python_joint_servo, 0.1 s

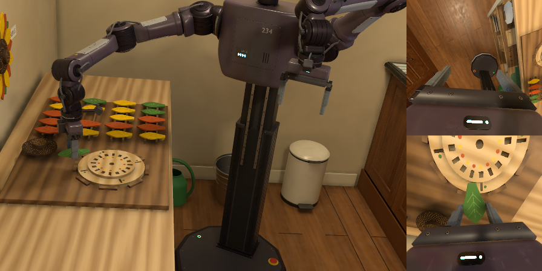R joints 66 53 -69 53 -81 -12 129, 543 -468 101, 2 1 -100, 68 74 2, 52. L joints -26 143 43 106 -77 44 144, 455 235 422, 0 0 -100, 0 -100 0, 110. Torso joints 860. Base. Camera 1788 412 980, -84 -29 -46, -37 92 10
right.servo_j([1.147, 0.928, -1.203, 0.925, -1.413, -0.205, 2.247])
right.gripper.move(0.052)
left.servo_j([-0.458, 2.503, 0.749, 1.852, -1.341, 0.776, 2.508])
left.gripper.move(0.110)
torso.move(0.860)
base.move(0.000, 0.000, 0.000)

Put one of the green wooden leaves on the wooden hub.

right.servo_j([1.194, 0.817, -1.285, 0.766, -1.360, -0.178, 2.188])
right.gripper.move(0.042)
left.servo_j([-0.458, 2.502, 0.750, 1.854, -1.341, 0.776, 2.510])
